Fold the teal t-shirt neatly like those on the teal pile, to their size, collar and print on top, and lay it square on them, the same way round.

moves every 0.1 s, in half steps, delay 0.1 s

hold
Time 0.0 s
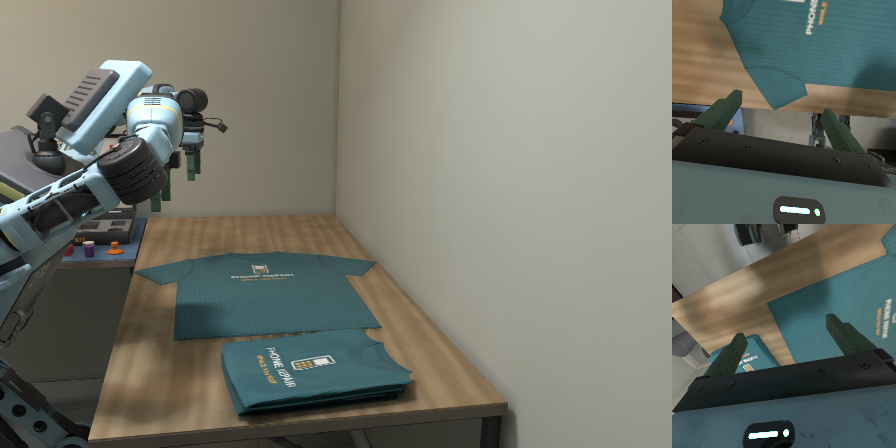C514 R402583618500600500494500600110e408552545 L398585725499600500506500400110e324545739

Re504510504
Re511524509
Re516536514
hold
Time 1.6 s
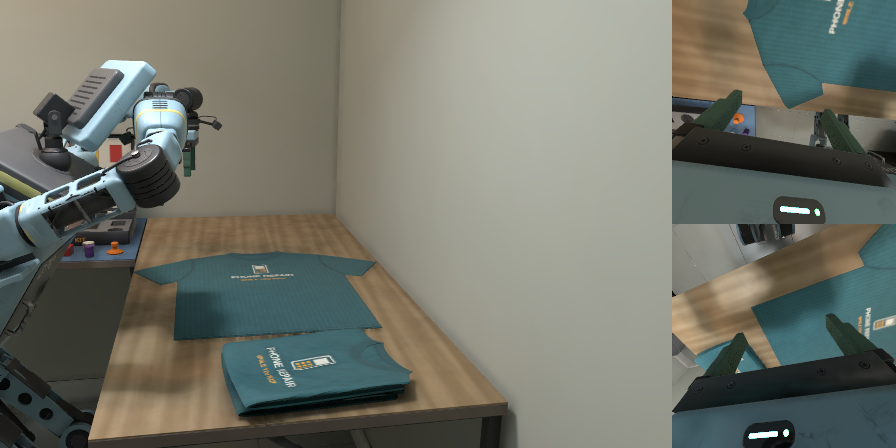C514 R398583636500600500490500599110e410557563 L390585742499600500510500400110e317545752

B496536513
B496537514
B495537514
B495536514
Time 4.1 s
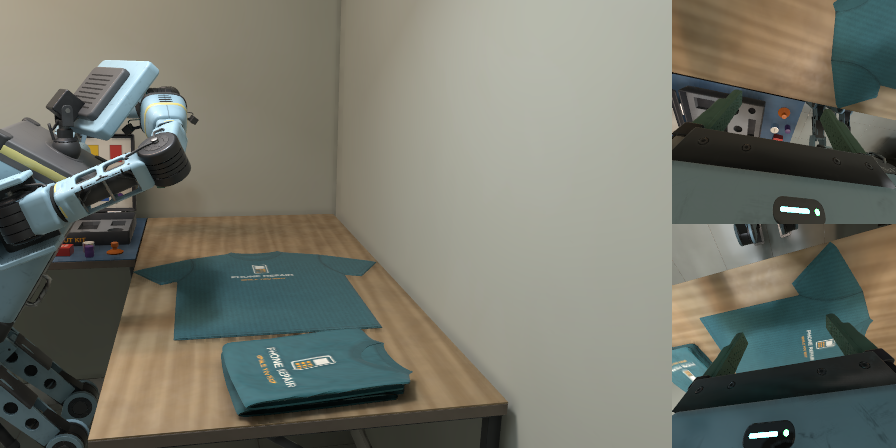C514 R384583687500600500479500598110e404557618 L363587794501600498520498402110e287548796

L490530521495504494500e481534514
L490534521495506494500e481538514
L492540517493508495500e484544516
L496546515493510493500e486548516
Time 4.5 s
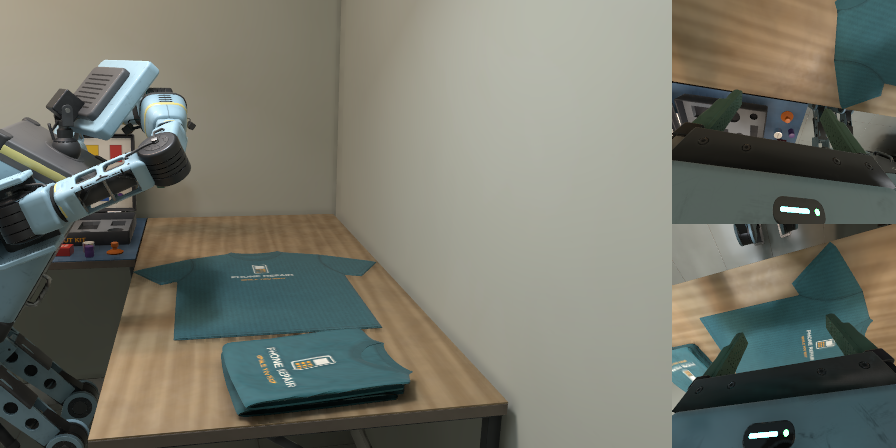C514 R384583687500600500479500598110e404557618 L361593799505600494517493402110e283555799

L501548510493514493500e490554517
L505552506491516493500e498560518
L512556501491518493500e500558516
L519558492493522493500e508558515
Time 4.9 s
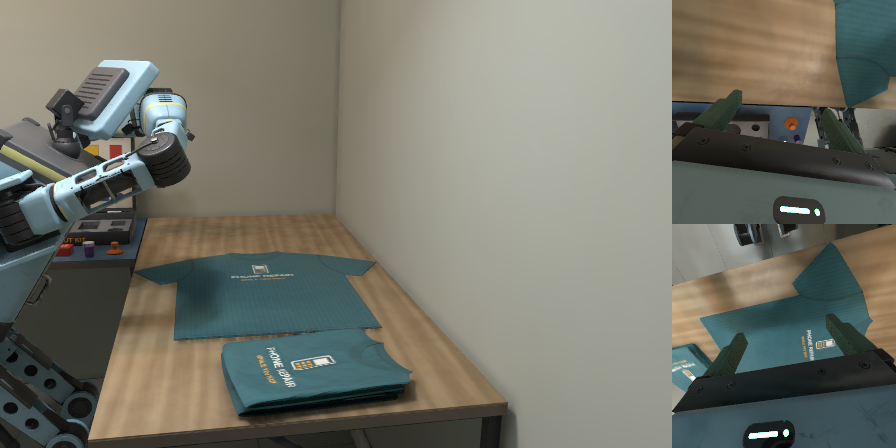C514 R384583687500600500479500598110e404557618 L361604801509599487506487401110e281567803

L526558483495526492500e520560516
L534556476495528492500e528558515
L541556467495532492500e534556514
L546554461495534492500e543554511
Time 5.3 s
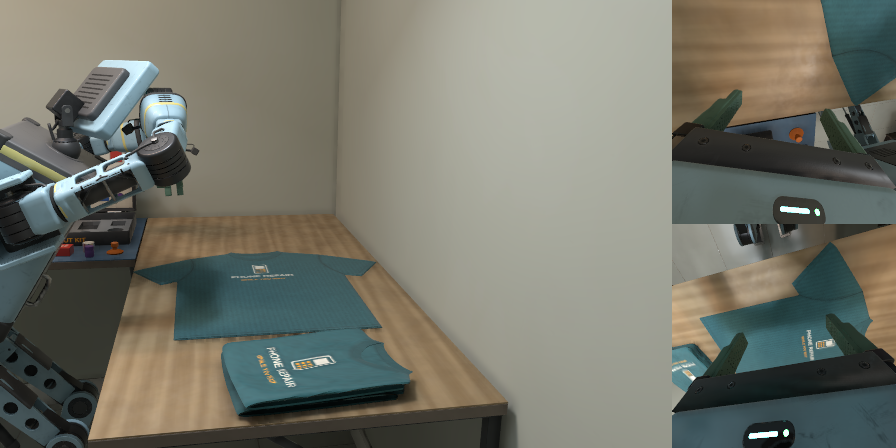C514 R384583687500600500479500598110e404557618 L366616798512597481487482402110e285580806

L548550457495536492500e551550511
L549546450495538494500e557544508
L551540446499540494500e565528505
L552534444503542494500e566518501
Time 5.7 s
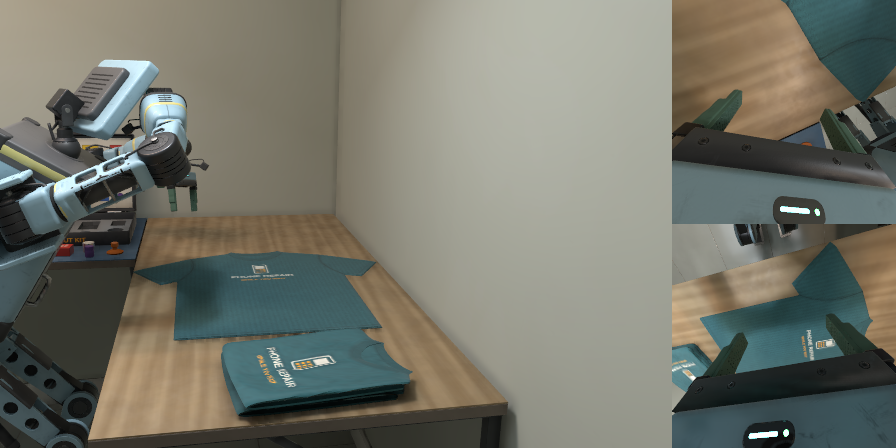C514 R384583687500600500479500598110e404557618 L377627789511596474460480410110e295591808

L552528440506544495500e572514498
L550522442508544495500e574508494
L547518447510542495500e568498493
L541514451511540495500e561486491
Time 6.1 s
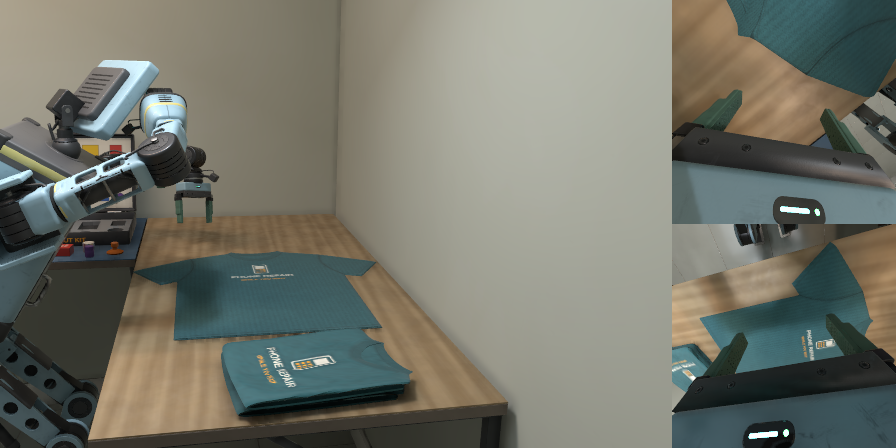C514 R384583687500600500479500598110e404557618 L388634776506596474433485427110e310594808

L537510456514538497500e557486490
L534506460514536497500e553482488
L529504467514532497500e549478487
L525502473514528498500e547476485
